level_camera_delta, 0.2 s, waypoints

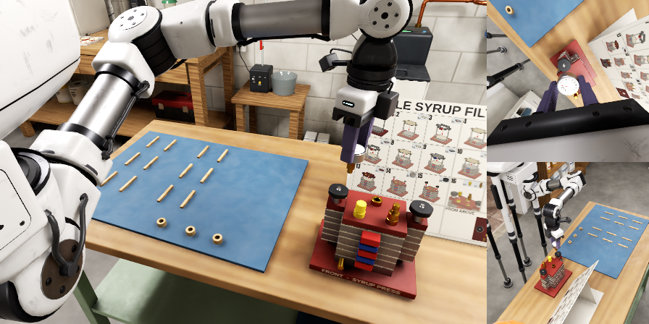R 185 304 469, -1 100 0, 69 0 72, 39. Base. Camera 567, -2 57 82, 100 3 0

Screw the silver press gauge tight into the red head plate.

R540504493500500499487 B500500500
